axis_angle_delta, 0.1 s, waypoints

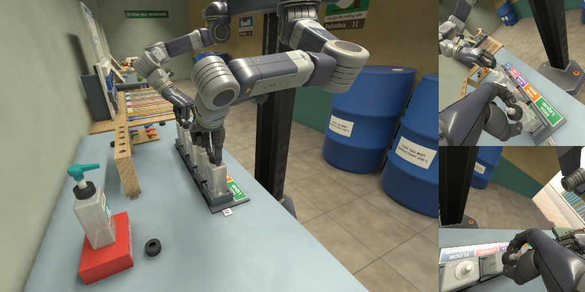R 424 16 949, 0 -1 -100, -59 81 -1, 27, tips 14 26 124, 24 67 125, 6 68 125, -10 40 59, -21 41 53. L 490 278 948, 0 1 -100, 38 93 1, 41, tips 15 -19 124, 24 -75 125, 6 -74 125, -10 -42 63, -22 -40 58. Base. Camera 759 663 1222, -53 -71 -46, -79 62 -5

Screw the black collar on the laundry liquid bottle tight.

right position: 0.0 0.1 0.0; rotation: 0.02 0.01 -1.00 15.4; gripper: 1.2; thumb: 0.1 1.2 -0.3; index: -0.1 -0.6 -0.1; middle: 0.0 -0.7 -0.2; ring: 0.0 0.0 -0.1; little: 0.0 0.0 -0.1
left position: 0.0 -0.1 0.1; rotation: -0.02 0.00 1.00 14.9; gripper: 4.0; thumb: 0.0 -0.1 0.0; index: 0.0 0.0 0.0; middle: 0.0 0.0 0.0; ring: 0.0 0.0 0.1; little: 0.0 0.0 0.1
base: 0.0 -0.1 0.0
